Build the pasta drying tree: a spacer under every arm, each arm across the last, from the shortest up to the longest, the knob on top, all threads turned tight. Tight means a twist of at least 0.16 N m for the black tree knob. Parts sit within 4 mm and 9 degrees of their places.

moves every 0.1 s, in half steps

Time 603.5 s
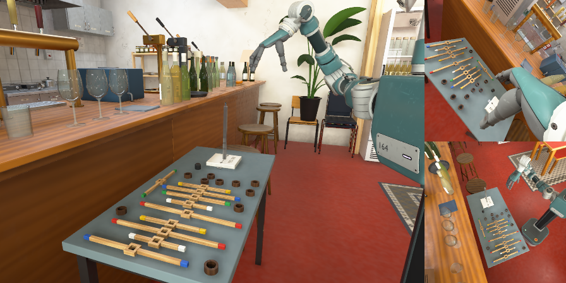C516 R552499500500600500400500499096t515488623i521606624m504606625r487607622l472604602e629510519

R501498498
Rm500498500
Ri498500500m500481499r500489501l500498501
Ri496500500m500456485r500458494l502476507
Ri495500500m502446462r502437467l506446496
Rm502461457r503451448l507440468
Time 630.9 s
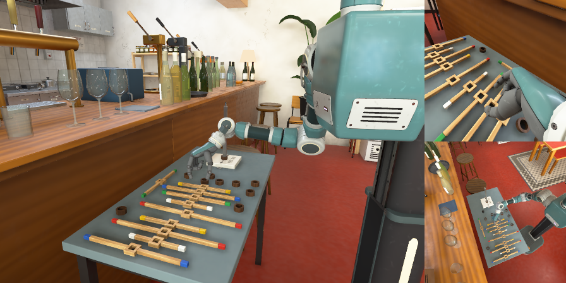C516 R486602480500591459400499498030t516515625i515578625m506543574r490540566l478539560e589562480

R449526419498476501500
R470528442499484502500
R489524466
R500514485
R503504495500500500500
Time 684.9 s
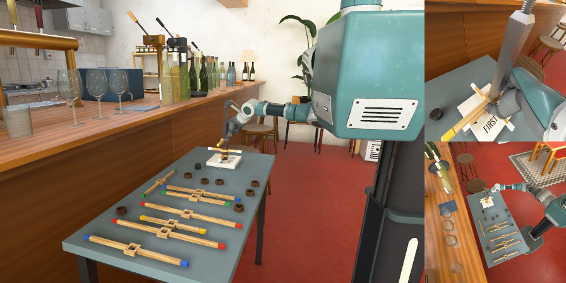C516 R519589573459591495488501599022t515521625i515572626m507545564r490543557l478541552e605541495

R501530498t500504499i500496499e491510496
R499520498t500501500i500500499l500501500e491506498
R499512498t500499500i500501500e494504500
Rt500499500i500502500e496502501
Rt500498500i500502500
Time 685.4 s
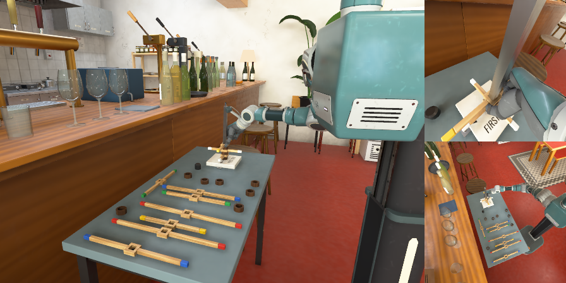C516 R519595573459591495488500599025t515519625i515574625m507545564r490543557l478542552e604543494

Rt500497500i500503500
Rt500495500i500504500m500499504r500500502l500500501
Rt500497500m500499507r500497504l501498504
Rm500499507r500497504
R501492498m500500505r500500502l501497504
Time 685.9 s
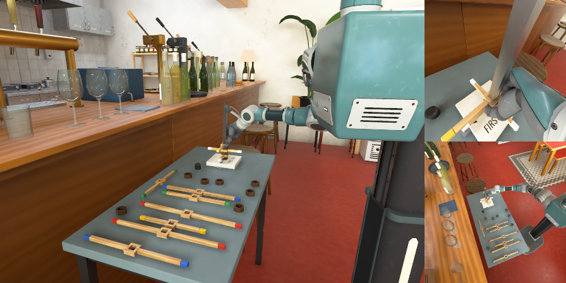C516 R519595573459591495488500599031t514515625i515578625m507543571r490540561l478540556e604543494

R503480497m500500503r500500502l501499503
R512468499m500500502r500500502
R529464500r500500502l500500502
R546468500t501503500i500498500r500500503
R562476498t501508499i501493499m500500499r500500501l500501500
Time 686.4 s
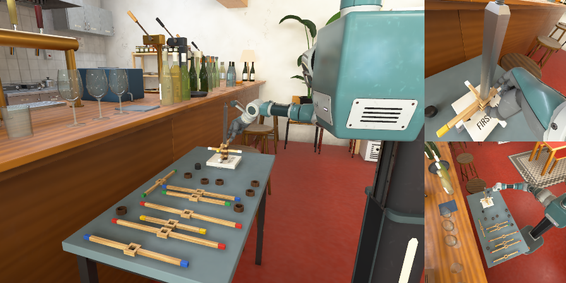C516 R526587573459591495488500599029t515516625i515577625m507543574r490541565l478539559e609541494

R555486483t500503500i500498500m500500501r500499502l500500501
R536494459500502500500t500499500i500501500e540502470
R512504432r500500501e536514463
R492510405e528528453
R479518386502500499500e522540446
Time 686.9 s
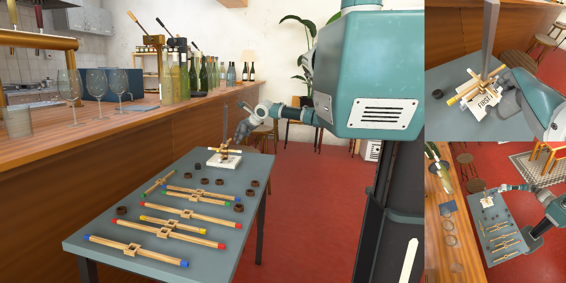C516 R532588557459591496490500599027t515517624i515576625m507543574r490540566l478539560e619544484

R470522377e515542442
R468528376500498500500e509544442
R468530376500496500500e502542441
R468534378500496500500e500542440
R467538380500494500500e496540439
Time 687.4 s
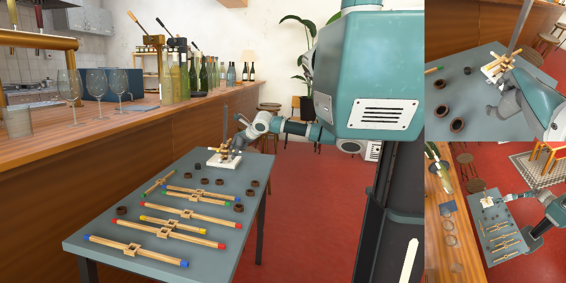C516 R523596525460592497488498599028t515517624i515576625m507543575r490540566l478539560e621555467

R467546395500494500500e490538442
R466552416500494500500
R472548443
R477538471
R487524489
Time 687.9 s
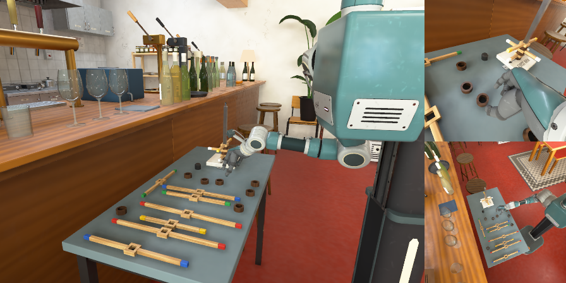C516 R515607509460592496484498599028t515517624i515576625m507543575r490540566l478539560e617564455

R495510497
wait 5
R500500500
hold
hold
hold
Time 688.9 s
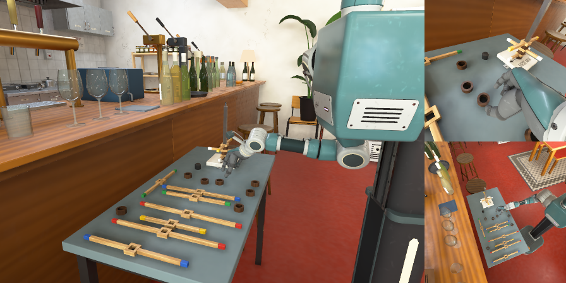C516 R515608509460592495484498599028t515517624i515576625m507543575r490540566l478539560e616565455

R491508496
R482520495
R476532494
R475538492t500504500i500498500
R482536495t500506500i500496500
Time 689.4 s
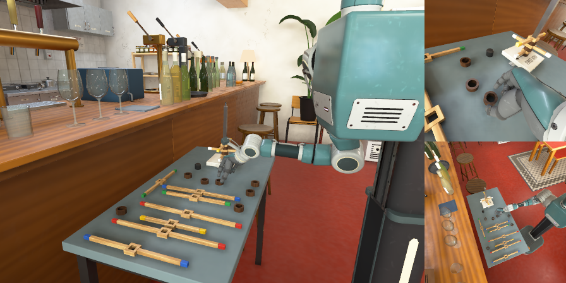C516 R510615508460592495484498599025t515519624i515575625m507543575r490540566l478539560e611568453

R493528496e492502500
R499516498t500505500i500496500e501498504
Rt500504500i500497500e501498504
Rt500504500i500496500
Rt499503499i500498500
Rt500509498i501493499m500500498r500500498l501501498
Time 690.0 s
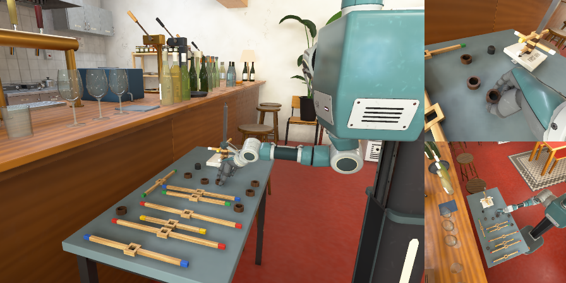C516 R510618508460592495484498599019t516523624i515571625m507543574r490540566l478539560e610568453

Rt500515496i501487497m500500497r500500497
R502500499t500515496i501486496m500500497r500500497l501501497
R502488499t500516496i502485496m500500497r500500497
R500472500t500513497i502488497m500500497r500500497l501500498
R501444502t500508499i501492499m500500497r500500497l500500498
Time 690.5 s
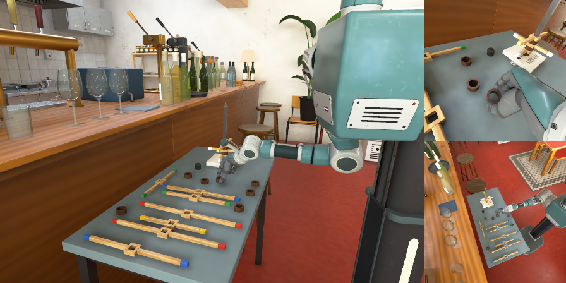C516 R510614508460592495484498599016t515525624i516570625m507544569r490540561l479540556e611568454

R504422507t500506499i500494499m500500497r500500497l500500498
R510402522500504500500m500500497l500500498
R517392539500506500500t501507499m500500497r500501498l500501498e508476552
R523392552500510500500i501492499m500501498e506472559
R524394558500512500500i501493499m500501498r500501498l500501498
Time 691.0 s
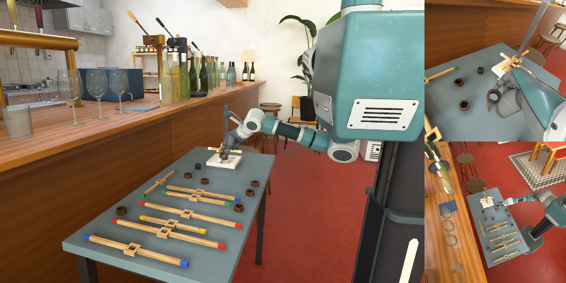C516 R514588518460591498490498600018t515524624i515570625m507544565r490541558l478541553e613563464

R523394560500514500500r500501499
R519394561500514500500
R519396563500516500500e476472563
R518398566502518499500e470468564
R517398568502522499500e462464566
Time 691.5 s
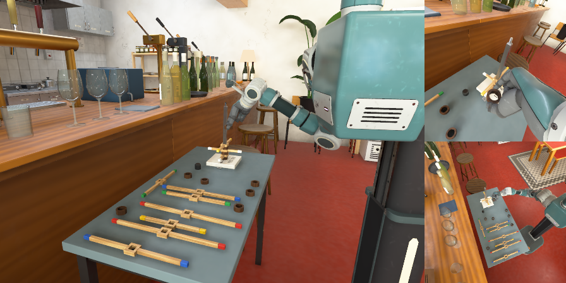C516 R520560536459591504506498600018t515524624i515570625m507545564r490542557l478541552e608556479

R513398569500524500500e457460570
R509402572500526500500e455452570
R509408576499526498500
R506420583501526498500
R504436588502524499500
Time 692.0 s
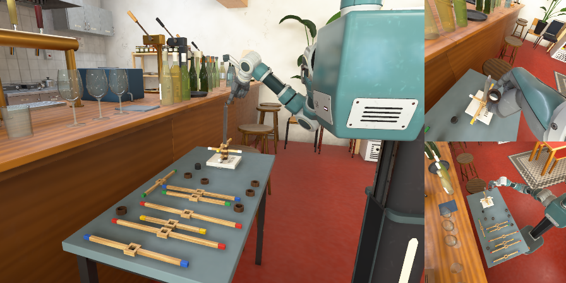C516 R522536557462592513528499596018t515524624i515570625m507545564r490542557l478541552e596543497

R505462586502518499500
R509486576502512499500t500509498i501491498r499501499e488466524
R509500556t501511497i502489497m500500499
R508506535t501513497i502488497
R504504515t501511498i501490498
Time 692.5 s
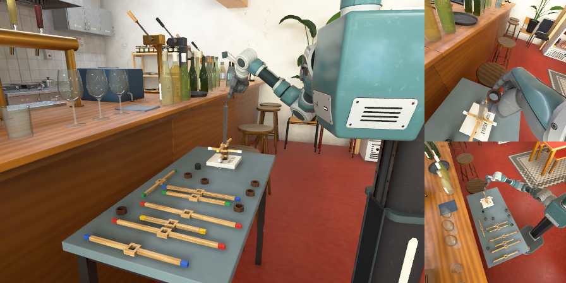C516 R524534573463592515535498594017t515525624i516570625m507545563r489543557l478541551e592535503

R502500501501502502500t500506499i500494499
hold
R501500496m500500501
Rt501507499
hold
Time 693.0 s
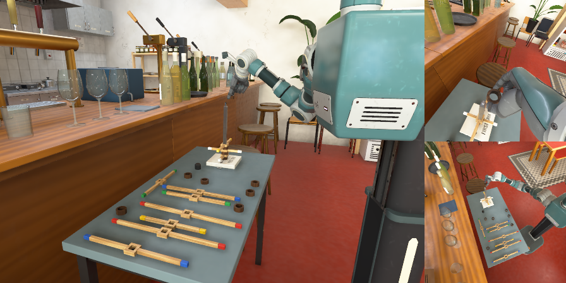C516 R524534573462591516536499593018t515524624i515570625m507545564r489543557l478541551e592536503

hold
hold
hold
R490502494
R479506491
R475512490
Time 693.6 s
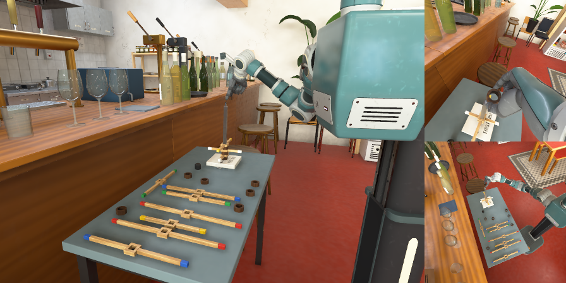C516 R521535572462591516536499593018t515524625i515570625m507545564r489543557l478541551e591535503

R475520492
R486530495
R497538497
R501542498e511516489
R501544498
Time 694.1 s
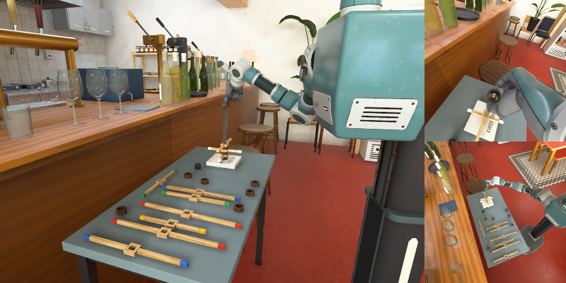C516 R518545572463591516536498593018t515524625i515570625m507545564r489543557l478541551e591538502

R501560498
R501578498
R501588498e512532474
R501592498e512528474
R501594498e508528475
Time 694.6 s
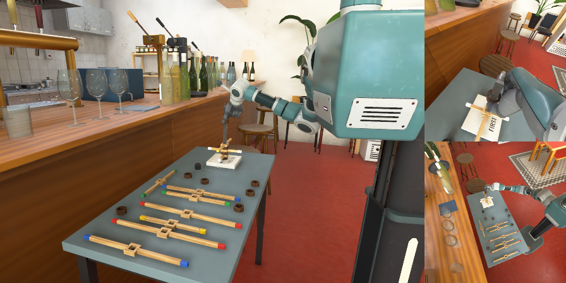C516 R518567572463591516536498593018t515524625i515570625m507545564r489543557l478541551e594546496

R501594498e503530474
R501590498e500528477
R501582498e497524480
R501564498e496518485
R501542498t500505499i501495499r500500501
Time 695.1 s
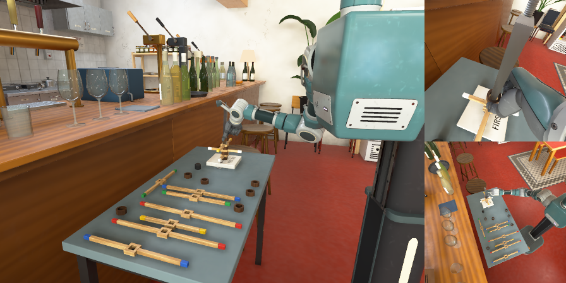C516 R519588572463592516536498593018t515524625i515570625m507545564r489543557l478541551e594552490

R501526498t500502500i500498500r500500501
R501518498t500499500i500501500r500500499
Rt500499500i500501500r500500499
Rt500498500i500502500
R501500498t500498500i500502500
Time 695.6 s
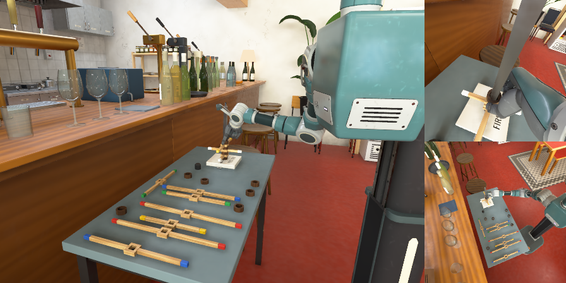C516 R519592572463591516536498593021t515522625i515572625m507545564r490542557l478541551e594554489

Rt500493500i500505500m500500502r500500501l500500501
Ri500504500m500499505r500500503l501498503
Rt499494500m500499507r500499504l501498505
Rt499496500m499500506r500497504l500499503
R501498498t499495499i500503500m499500505r500498504l500500502
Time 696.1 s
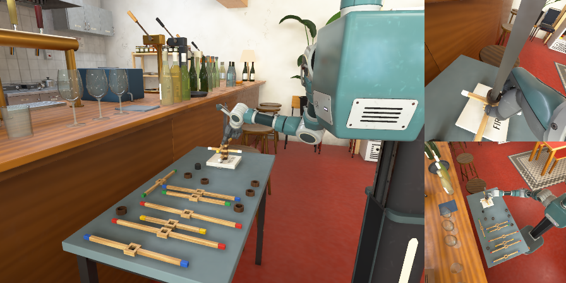C516 R519592572463591516536498593029t515516625i515576625m506544572r490540562l478539556e594554489

R511492493m500500503l500500502
R522482488r500500502
R539474475500498500500t500501500r500500502l501500502
R548470458500496500500t500502501i500499500r500500502
R536476436500492500500t500502501l501500502e557500472
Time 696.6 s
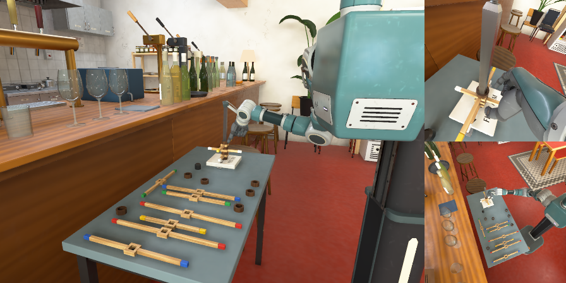C516 R527587565463591516534498594032t515514624i515579625m506544574r490540565l479539558e602554485

R513482420500490500500e546502471
R486490402500486500500t500501500l500500501e531508469
R465494387500482500500e519514470
R452500378500478500500e510516475
R446500380500476500500e503514481
